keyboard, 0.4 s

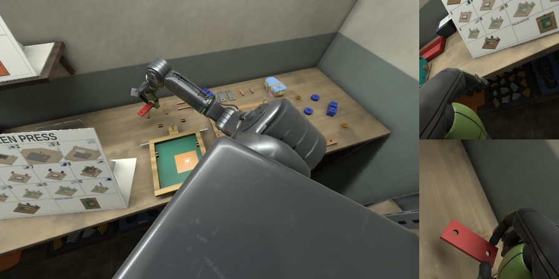R -262 500 503, 0 100 0, -85 0 53, 15, tips 18 25 107, 17 66 108, 7 45 63, -10 42 56, -22 42 51. L -454 413 -202, 1 100 0, 54 0 -84, 96, tips 15 12 123, 21 -106 124, 4 -106 125, -13 -107 122, -28 -104 102. Base. Head -57 57. Camera 1382, 0 84 54, 100 0 0

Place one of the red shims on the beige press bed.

R> d97 r9 s1 q16 x15
